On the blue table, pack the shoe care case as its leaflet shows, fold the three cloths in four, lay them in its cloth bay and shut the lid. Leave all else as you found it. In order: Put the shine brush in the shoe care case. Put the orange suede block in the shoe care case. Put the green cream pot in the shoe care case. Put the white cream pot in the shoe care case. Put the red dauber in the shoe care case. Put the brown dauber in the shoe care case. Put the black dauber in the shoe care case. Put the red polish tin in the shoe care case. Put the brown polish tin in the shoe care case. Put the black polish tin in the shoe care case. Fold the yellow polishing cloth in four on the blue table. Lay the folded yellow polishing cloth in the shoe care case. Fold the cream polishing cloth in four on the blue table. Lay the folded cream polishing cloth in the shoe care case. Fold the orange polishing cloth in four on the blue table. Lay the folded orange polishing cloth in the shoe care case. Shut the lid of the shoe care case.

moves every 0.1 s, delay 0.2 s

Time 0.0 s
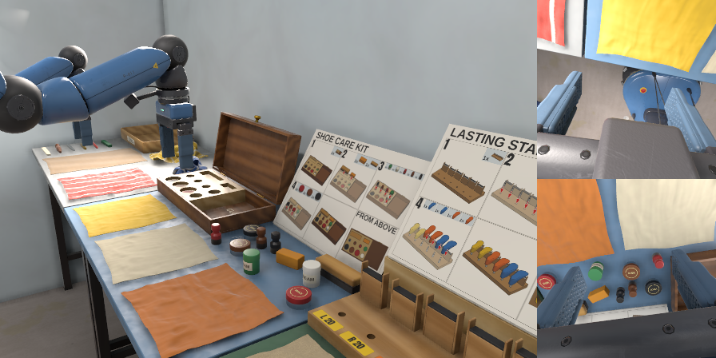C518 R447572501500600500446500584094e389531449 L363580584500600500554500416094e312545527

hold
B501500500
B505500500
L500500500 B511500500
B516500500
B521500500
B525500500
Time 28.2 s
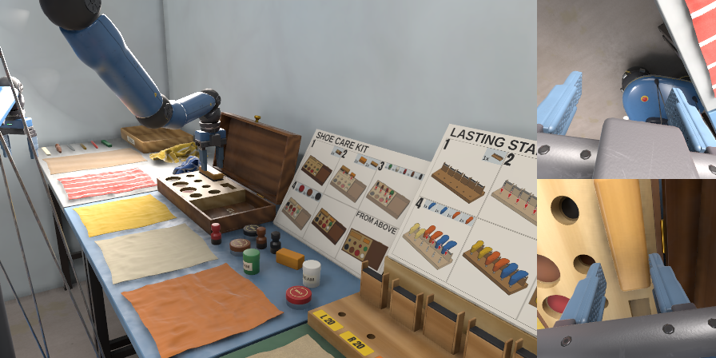C518 R450616631500600501585499553048e422553558 L287605635500600500598500479094e292570558

R516501456499497501500
R516501457499497501497
R517501457499497500500
R518501457499496500500
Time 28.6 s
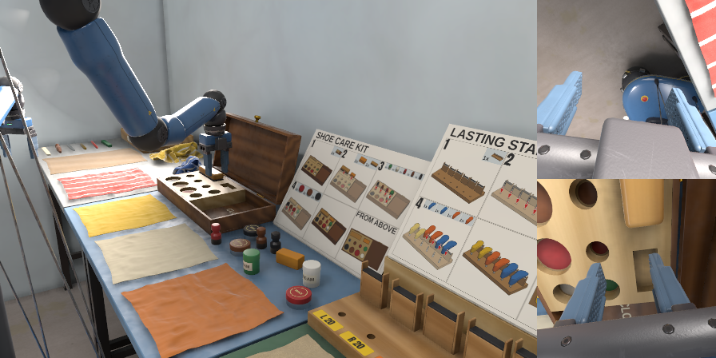C518 R457615612500600501582500557048e421564542 L287605634500600500598500479094e292570558

R518501457500496500500
R518501458500497500500
R518501458499497500500
R519501458499497500500
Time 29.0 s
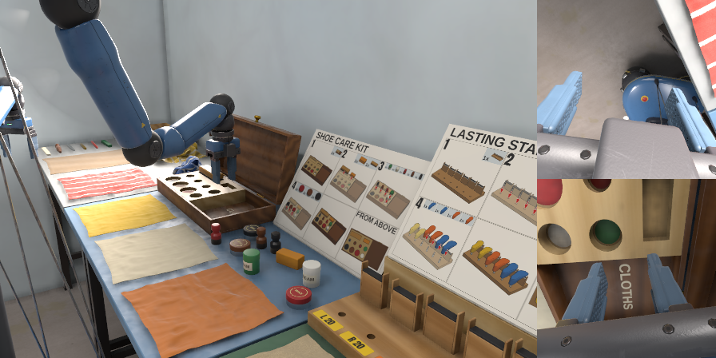C518 R465615593500600501579500562045e421570529 L287605635500600500598500479094e292570558

R520502459500497499500
R519502459500497500500
R519501458499496500500
R520501459499496500500
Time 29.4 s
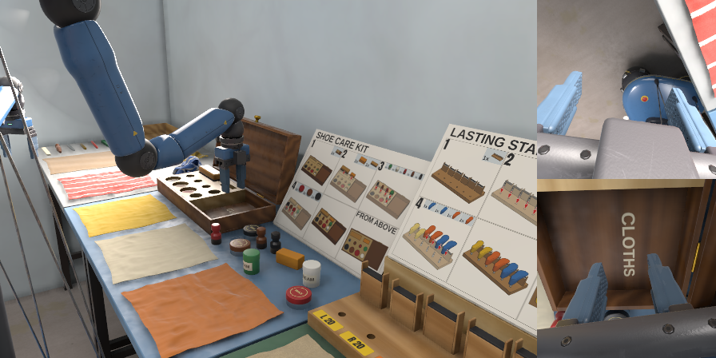C518 R473616575500600501576499565045e419574519 L287605635500600500598500479094e292570558

R520502459499497500500
R521502459500497500500
R521501459500497499500
R521501459499498499500
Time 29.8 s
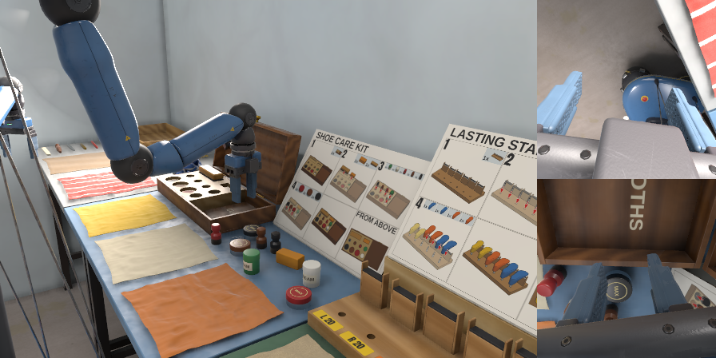C518 R482616556499600500572500569045e419575512 L287605634500600500598500479094e292570558

R521501460499498500500
R521502460500497500500
R521502460500497500500
R522502459499498500500
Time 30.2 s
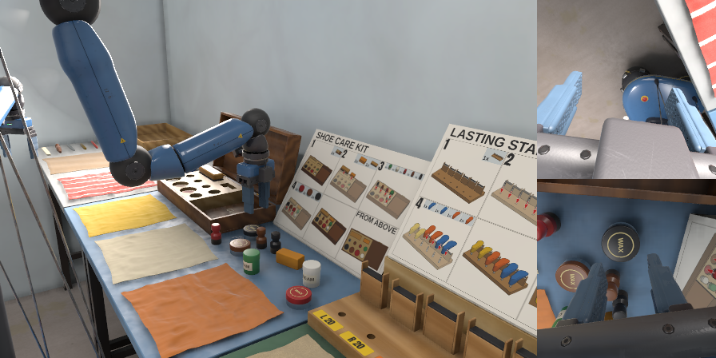C518 R491617538500600501569500572045e420576507 L287605634500600500598500479094e292570558

R522502459499497500500
R521503460500497500500
R521504462500497499500
R520505465499497499500
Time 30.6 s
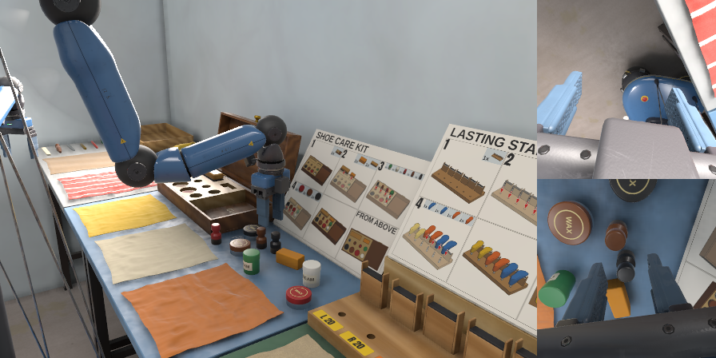C518 R500618520499600501566500575045e424575504 L287605635500600500598500479094e292570558

R516508471
R513510478
R508513485
R506512490
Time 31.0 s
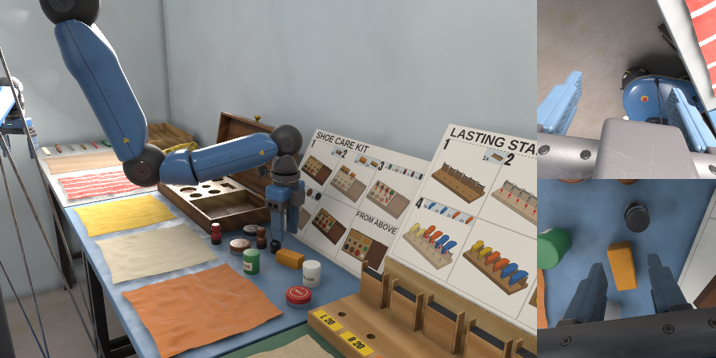C518 R508621506500600500563500577045e429574501 L287605634500600500598500479094e292570558

R503507494
R500502498500499500500
hold
hold
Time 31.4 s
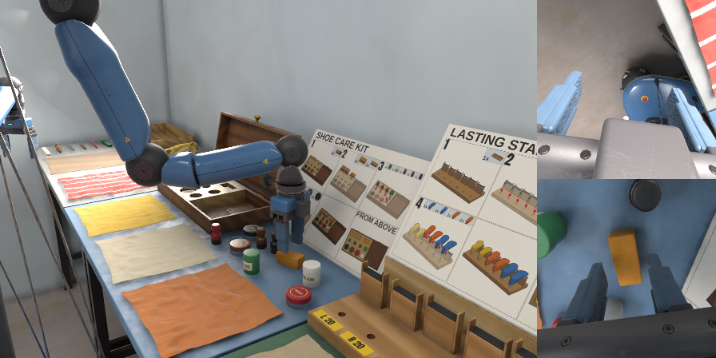C518 R511625502500600500563500577045e431573499 L287605634500600500598500479094e292570558

R500504501
R500509501
R500511500
R500511500
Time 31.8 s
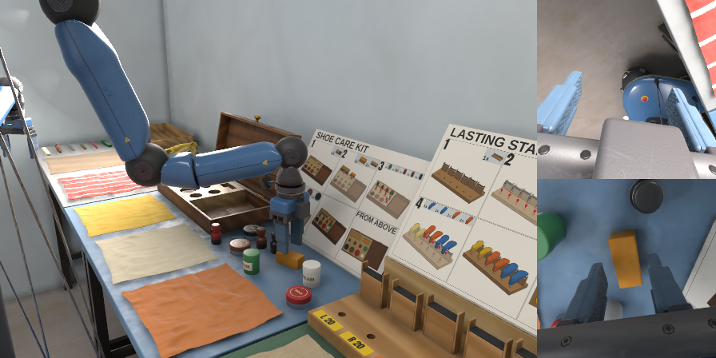C518 R510627502500600500563500578045e431573499 L287605634500600500598500479094e292570558

R500509500
R499507500
R499504500
R500501500
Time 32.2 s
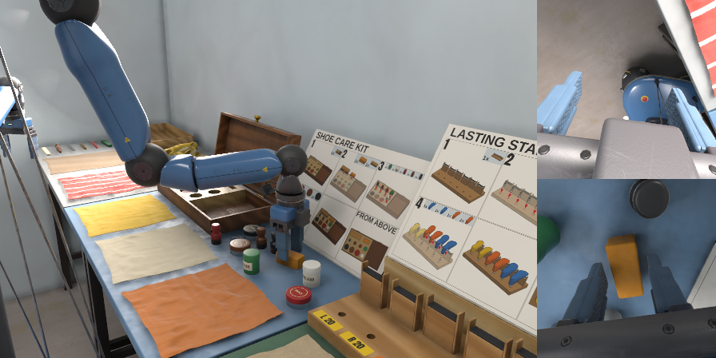C518 R510631502500600500563500578045e431573499 L287605634500600500598500479094e292570558

hold
hold
R500500500500500500497
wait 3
R500499500500500500497
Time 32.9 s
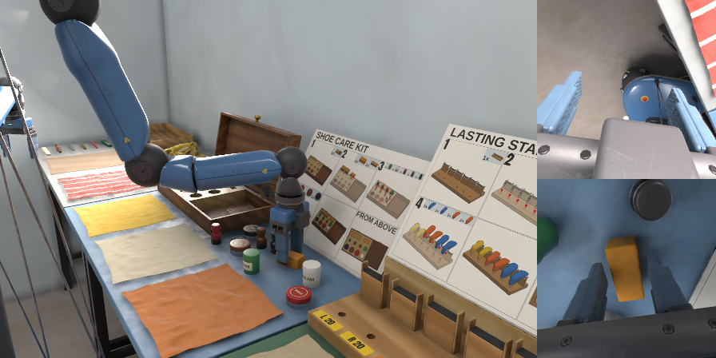C518 R510632502500600500563500578045e431573499 L287605634500600500598500479094e292570558

hold
R500500500500500500497
hold
R500500500500500500497
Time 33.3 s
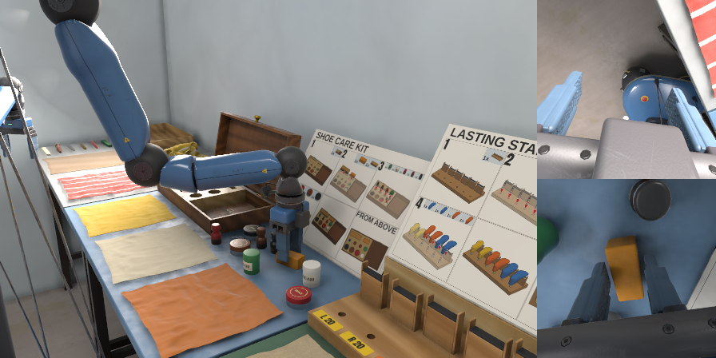C518 R510632503500600500563500578036e431573499 L287605634500600500598500479094e292570558

hold
R500500500500500500497
hold
R500499500500500500497
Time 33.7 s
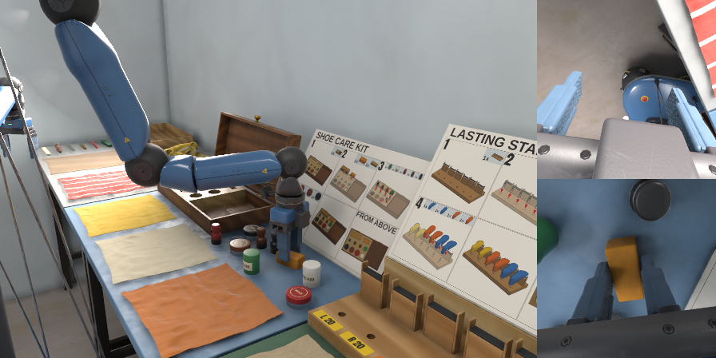C518 R510632503500600500563500578030e431573499 L287605634500600500598500479094e292570558

hold
R500500500500500500497
R500500500500500500497
R500499499500500500497
hold
R500500500500500500497
hold
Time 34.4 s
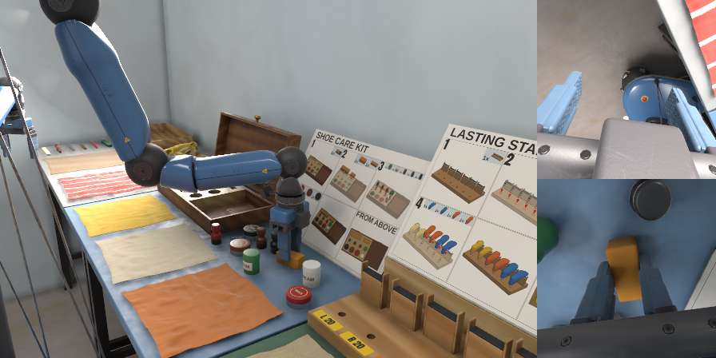C518 R510632502500600500563500578029e431573499 L287605635500600500598500479094e292570558

hold
R500487500
R499475502
R496469508500502500500
R492470516500503500500
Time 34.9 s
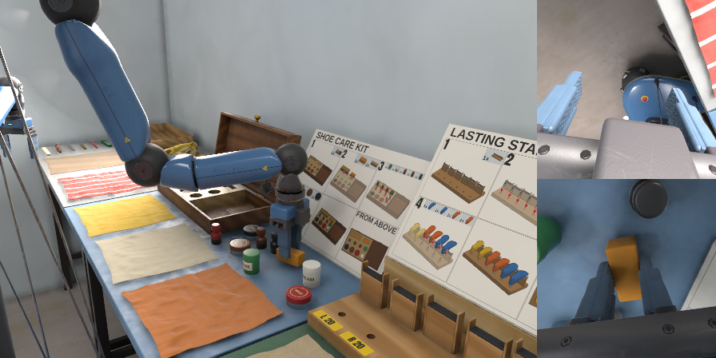C518 R511628503500600500563500578029e431573499 L287605635500600500598500479094e292570558

R488478527500503500500
R485487537500503500500
R483493541500503500500
R482497540500503500500
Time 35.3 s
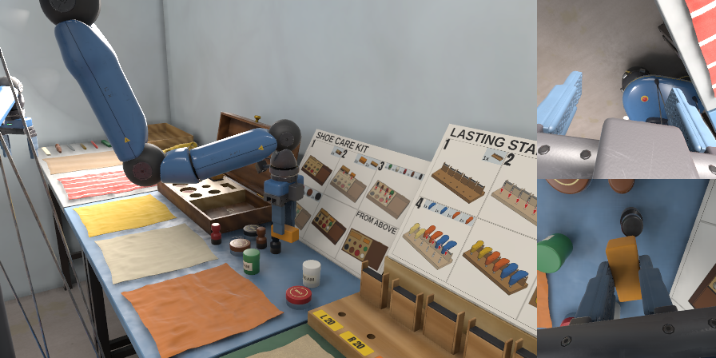C518 R506618512500600500566500575029e429574501 L287605634500600500598500479094e292570558

R482499540501503500500
R481499540501504500500
R481500540500504501500
R481500540500504501500
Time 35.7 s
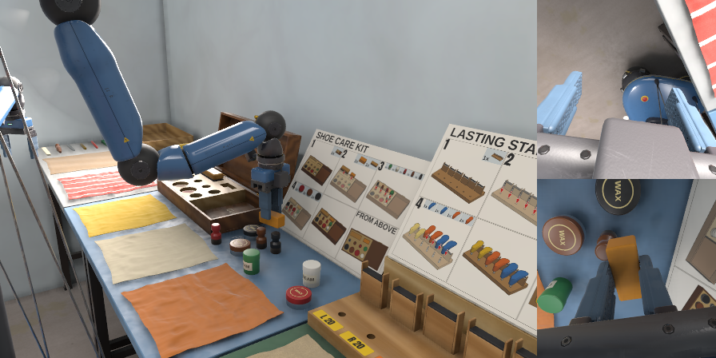C518 R499616530501600500569500572029e425575506 L287605635500600500598500479094e292570558

R481499540501504500500
R481499540501504500500
R481499540500504500500
R481500540500504500500
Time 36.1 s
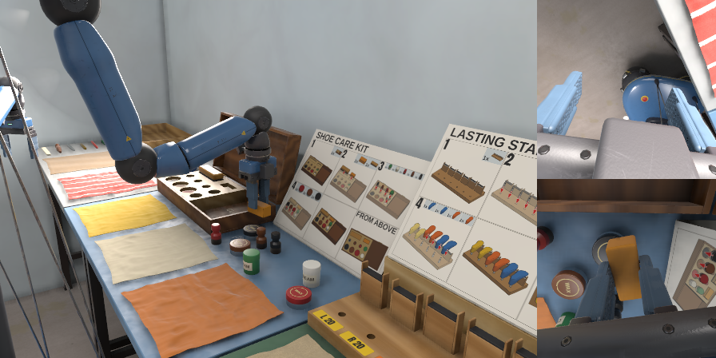C518 R490616548500600500574500567029e422575510 L287605635500600500598500479094e292570558

R481500540501504500500
R481500539501504500500
R482499540501504500500
R482499541500504500500
